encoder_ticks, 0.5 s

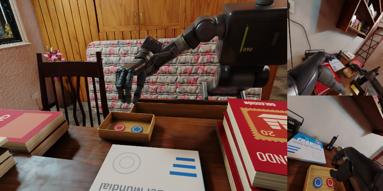R joints 3 54 28 126 30 -63 41, 510 -474 812, 47 -8 -88, 81 -36 47, 24, tips 15 27 124, 23 66 125, 6 67 125, -10 40 66, -22 39 60. L joints 88 34 -27 117 -93 73 -104, 456 20 1091, -21 -85 -49, -94 31 -12, 96, tips 15 12 123, 21 -106 124, 4 -106 125, -13 -107 122, -28 -104 102. Torso joints 121. Camera 945 -339 1024, -89 -20 -41, -19 98 -5
2080,2666,2362,3481,2388,1332,2519,24,15,27,124,23,66,125,6,67,125,-10,40,66,-22,39,60,3053,2431,1740,3382,986,2883,865,96,15,12,123,21,-106,124,4,-106,125,-13,-107,122,-28,-104,102,121

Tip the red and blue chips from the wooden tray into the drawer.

2340,2822,2017,3398,2378,1232,2469,25,15,27,124,23,66,125,6,67,125,-10,40,66,-21,39,60,3053,2431,1740,3382,986,2882,866,96,15,12,123,21,-106,124,4,-106,125,-13,-107,122,-28,-104,102,120
